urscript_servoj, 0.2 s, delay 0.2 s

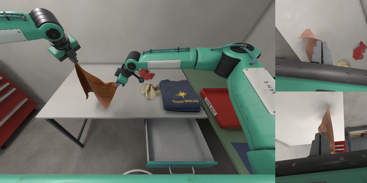R joints 99 15 -101 93 93 -48 -4, 603 125 1063, 19 51 -84, -98 15 -13, 2. L joints 135 53 -124 108 87 -74 -75, 630 335 1205, 47 16 -87, 73 -62 28, 2. Torso joints 676. Base. Head 0 45. Camera 137 1 1469, 70 0 -71, 0 -100 0
servoj([1.7324, 0.2604, -1.7626, 1.6309, 1.6260, -0.8421, -0.0705]) # right
rq_move(251) # right
servoj([2.3501, 0.9169, -2.1685, 1.8924, 1.5131, -1.2940, -1.3031]) # left
rq_move(251) # left
set_torso([0.676])
set_base([0.000, 0.000, 0.0000])
set_head([0.0010, 0.7849])

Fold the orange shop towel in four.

servoj([1.8222, 0.2151, -1.7725, 1.6150, 1.7082, -1.0437, -0.1111]) # right
rq_move(253) # right
servoj([2.2894, 0.9696, -2.1181, 1.8872, 1.6004, -1.3764, -1.1349]) # left
rq_move(255) # left
set_base([0.000, 0.000, -0.0005])
set_head([0.0010, 0.7861])
